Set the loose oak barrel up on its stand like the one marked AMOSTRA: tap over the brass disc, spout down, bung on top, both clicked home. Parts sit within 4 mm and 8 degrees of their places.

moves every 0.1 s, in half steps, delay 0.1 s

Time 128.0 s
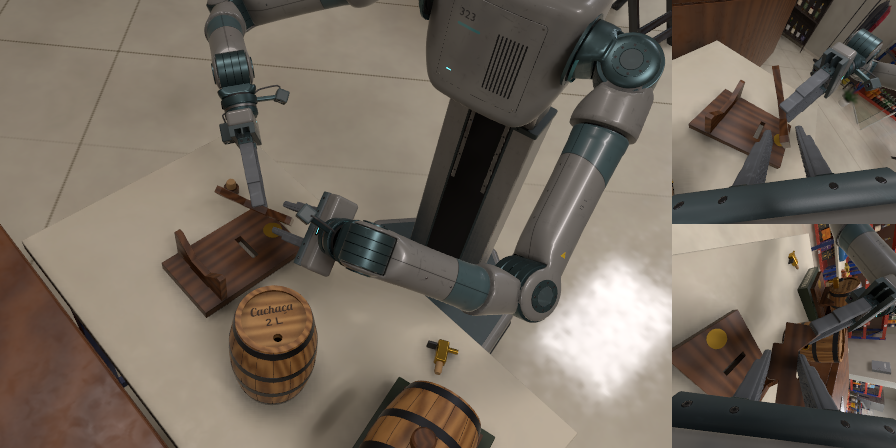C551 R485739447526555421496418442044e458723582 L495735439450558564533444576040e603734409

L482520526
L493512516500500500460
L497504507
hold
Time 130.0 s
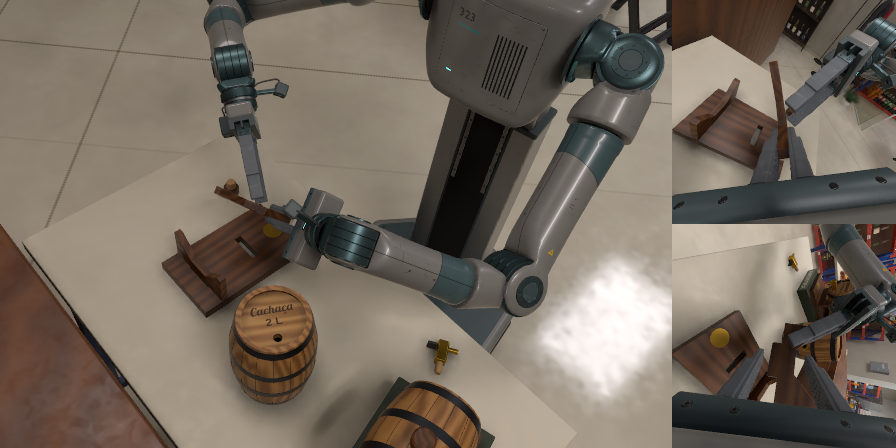C551 R485736452527555421498418443068e457717588 L491739443450558564533444576013e601736411

R569422532493446518500 L489518504477516510500
R589418523492434522500 L483534505464526513500
R596422513490430522500 L476548502448536517500
R591432510491436518500 L475558496439544521500
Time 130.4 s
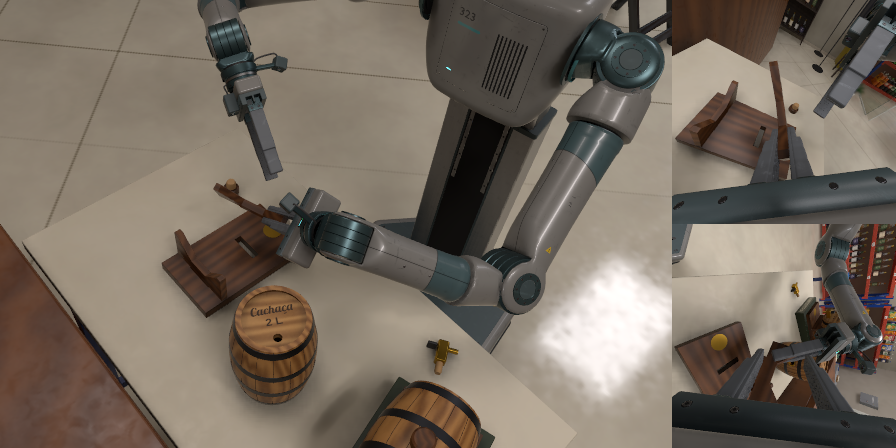C551 R495723457544555429522417449068e453712582 L489743444453564561543457579013e598733411

R568448508492452514500 L478566490436548520500
R546466506496468509500 L483568483440544517500
R525482506 L491564481453534512500
L496556487469524510500
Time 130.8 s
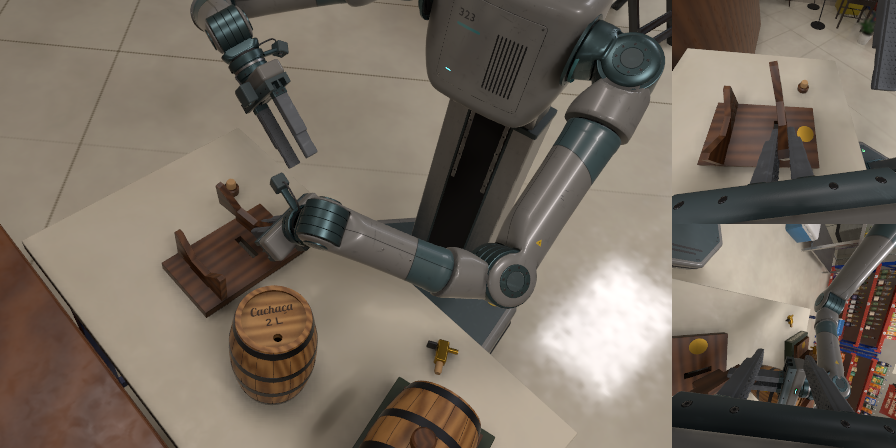C551 R505716458557557440541418460068e451713573 L485754442460579547566490574013e593728410

L499542492483514505500
L501528496
R504498499
hold
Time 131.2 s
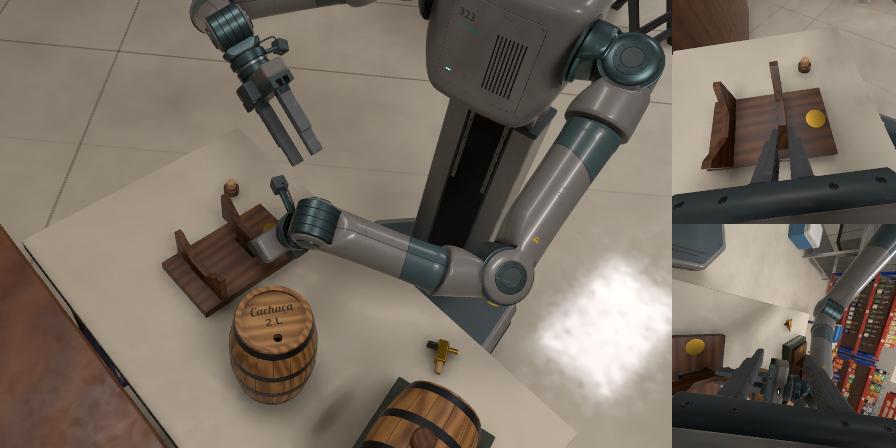C551 R506715458557557441542418461068e451713572 L484761441461582542573500569013e593728411

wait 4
L502496502
hold
hold
L502498502
L502500502
L500504502500500502500
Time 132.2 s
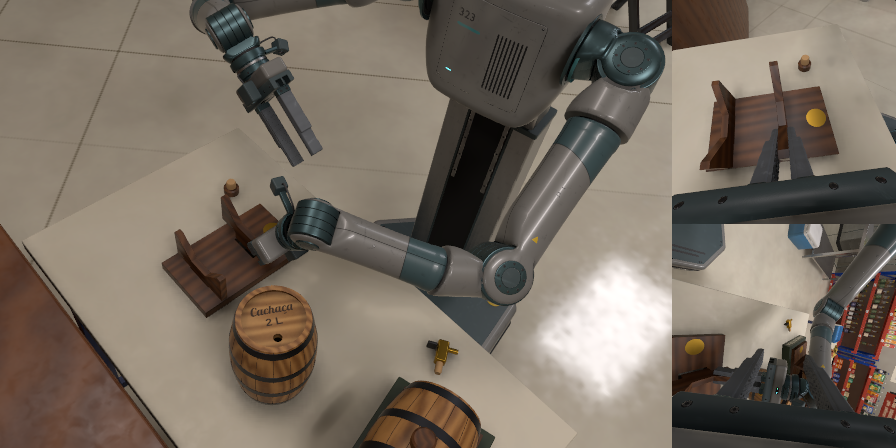C551 R506715458557557441542418461068e451713572 L484762441461582541573500569013e593728411

L500510502
L500512502500498502500e500514510
L502512502
L502508500
